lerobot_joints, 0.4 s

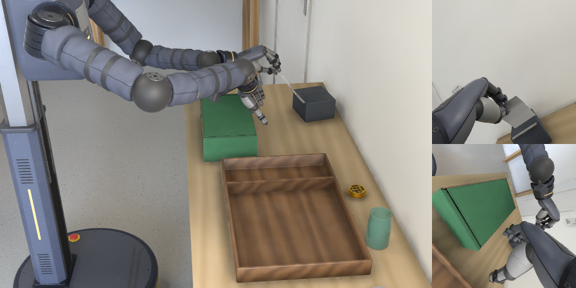R joints 73 35 -86 81 97 -45 -77, 622 -85 951, 48 3 -88, -23 97 -9, 85, tips 15 -3 124, 21 97 126, 4 97 125, -13 97 121, -28 98 106. L joints 30 18 -43 91 -45 -51 74, 695 132 998, 77 11 -63, -62 -9 -78, 0, tips 15 -42 124, 20 -54 125, 4 -53 125, -12 -49 121, -28 -51 110. Torso joints 766. Base. Camera 473 -1646 1786, 1 86 -51, 100 -2 -2
{"right_j1.pos": 72.8, "right_j2.pos": 35.0, "right_j3.pos": -85.7, "right_j4.pos": 81.2, "right_j5.pos": 96.6, "right_j6.pos": -45.1, "right_j7.pos": -76.7, "right_grip.pos": 89, "right_thumb_x.pos": 14.7, "right_thumb_y.pos": -3.4, "right_thumb_z.pos": 124.4, "right_index_x.pos": 21.2, "right_index_y.pos": 96.7, "right_index_z.pos": 125.6, "right_middle_x.pos": 3.7, "right_middle_y.pos": 96.8, "right_middle_z.pos": 125.0, "right_ring_x.pos": -12.8, "right_ring_y.pos": 97.3, "right_ring_z.pos": 121.2, "right_little_x.pos": -27.8, "right_little_y.pos": 97.6, "right_little_z.pos": 105.8, "left_j1.pos": 29.8, "left_j2.pos": 17.6, "left_j3.pos": -42.8, "left_j4.pos": 90.6, "left_j5.pos": -45.3, "left_j6.pos": -51.3, "left_j7.pos": 74.0, "left_grip.pos": 0, "left_thumb_x.pos": 15.2, "left_thumb_y.pos": -42.1, "left_thumb_z.pos": 123.6, "left_index_x.pos": 20.5, "left_index_y.pos": -53.8, "left_index_z.pos": 125.0, "left_middle_x.pos": 4.4, "left_middle_y.pos": -53.3, "left_middle_z.pos": 124.6, "left_ring_x.pos": -12.0, "left_ring_y.pos": -49.3, "left_ring_z.pos": 120.7, "left_little_x.pos": -27.9, "left_little_y.pos": -51.3, "left_little_z.pos": 109.6, "t1.pos": 765.7, "forward.pos": 0.0, "left.pos": 0.0, "turn_left.pos": 0.0}

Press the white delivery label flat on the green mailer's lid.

{"right_j1.pos": 72.8, "right_j2.pos": 35.0, "right_j3.pos": -85.7, "right_j4.pos": 81.2, "right_j5.pos": 96.5, "right_j6.pos": -45.1, "right_j7.pos": -76.7, "right_grip.pos": 89, "right_thumb_x.pos": 14.5, "right_thumb_y.pos": -3.3, "right_thumb_z.pos": 124.4, "right_index_x.pos": 21.2, "right_index_y.pos": 96.6, "right_index_z.pos": 125.7, "right_middle_x.pos": 3.7, "right_middle_y.pos": 96.8, "right_middle_z.pos": 124.9, "right_ring_x.pos": -12.8, "right_ring_y.pos": 97.5, "right_ring_z.pos": 121.2, "right_little_x.pos": -27.8, "right_little_y.pos": 97.0, "right_little_z.pos": 105.5, "left_j1.pos": 20.0, "left_j2.pos": 18.5, "left_j3.pos": -47.3, "left_j4.pos": 104.1, "left_j5.pos": -55.4, "left_j6.pos": -56.8, "left_j7.pos": 75.5, "left_grip.pos": 0, "left_thumb_x.pos": 16.4, "left_thumb_y.pos": -50.2, "left_thumb_z.pos": 120.7, "left_index_x.pos": 20.6, "left_index_y.pos": -48.6, "left_index_z.pos": 123.2, "left_middle_x.pos": 4.6, "left_middle_y.pos": -50.3, "left_middle_z.pos": 123.2, "left_ring_x.pos": -11.9, "left_ring_y.pos": -49.8, "left_ring_z.pos": 121.0, "left_little_x.pos": -27.8, "left_little_y.pos": -51.3, "left_little_z.pos": 109.6, "t1.pos": 765.2, "forward.pos": -0.1, "left.pos": 0.0, "turn_left.pos": 0.0}
